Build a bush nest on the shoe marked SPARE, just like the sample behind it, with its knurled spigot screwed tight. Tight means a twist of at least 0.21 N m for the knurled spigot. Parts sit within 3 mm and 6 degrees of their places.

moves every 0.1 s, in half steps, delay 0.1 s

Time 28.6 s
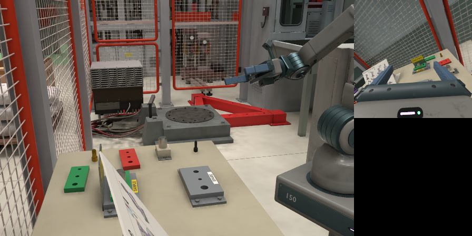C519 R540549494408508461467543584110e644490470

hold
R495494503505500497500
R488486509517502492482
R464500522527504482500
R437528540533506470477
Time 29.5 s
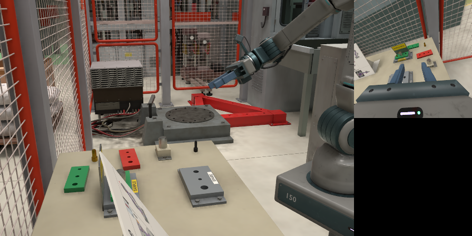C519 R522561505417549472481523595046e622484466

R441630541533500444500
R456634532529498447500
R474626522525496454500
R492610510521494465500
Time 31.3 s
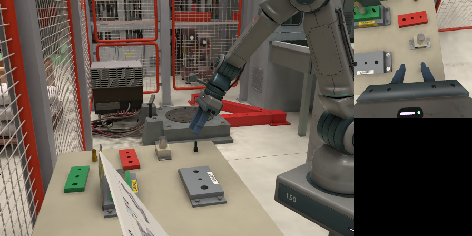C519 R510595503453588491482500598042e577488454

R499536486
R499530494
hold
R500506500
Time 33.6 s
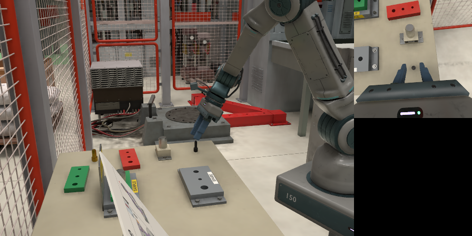C519 R512606514454588491481500598026e565494459

R500538500
R500534498
R500522500
R500510500
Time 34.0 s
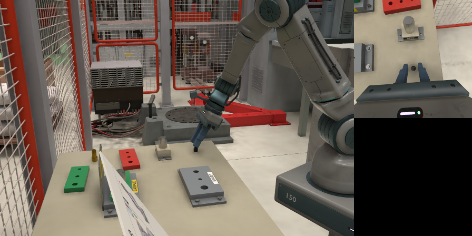C519 R511613513454588491481500598027e560497461

R500502500500500500497
hold
R500500500500500500477
hold
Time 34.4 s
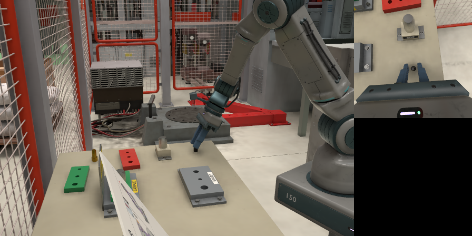C519 R511613513454588491482500598010e559497462

hold
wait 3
R500488500
R501476496500498500500
R500464480500488502500
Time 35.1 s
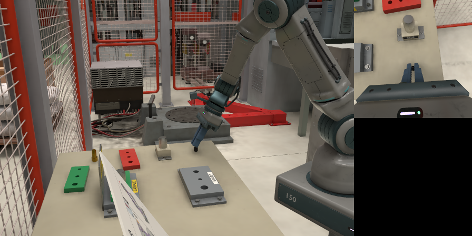C519 R511612514454588491482500598007e559497461

R501462457500476500500e537478480
R502456422500462500500e553472472
R504454395500452500500
R504456376500446500500
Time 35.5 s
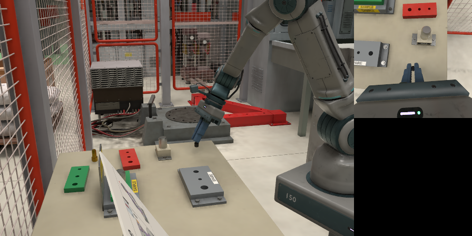C519 R511604502456588483463500593007e567493458

R506464374500444500500
R506480376498446498500
R507496390498452498500
R504520425498466500500
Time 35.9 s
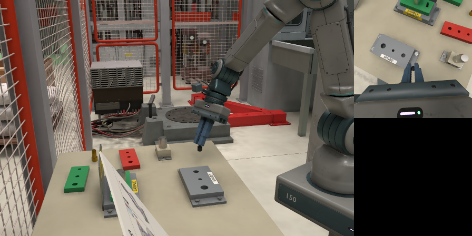C519 R513598478466588468432500573008e581487454

R504536460500480500500
R501538487500492500500
R499526496
R500514500
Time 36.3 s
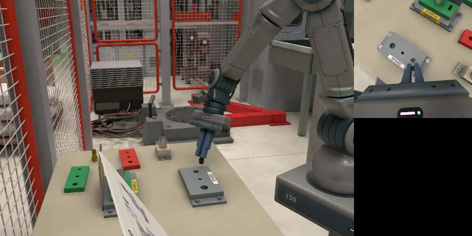C519 R513604470470588464423500563008e577488452

hold
hold
R500500500
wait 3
R489502488
R481502478
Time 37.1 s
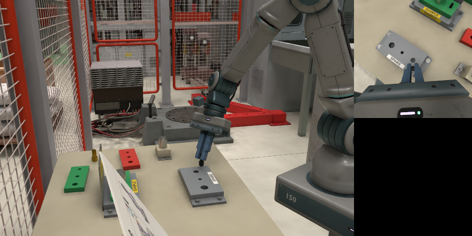C519 R513605470470588464423500564008e576489452

R478502472
R481502478
R489504486
R495508495
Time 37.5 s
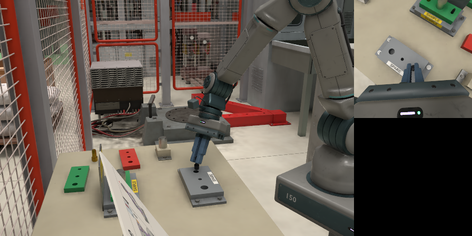C519 R509606465470588464423500564008e574490450

R500514500
R502520502
R500524500
R500522500
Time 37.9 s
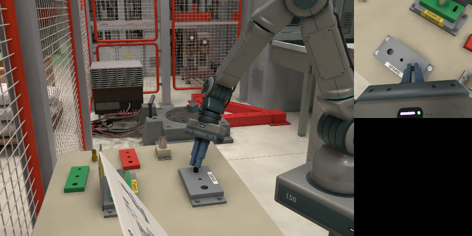C519 R509609465470588464423500564008e571491449

R500514500
R500506502
hold
hold
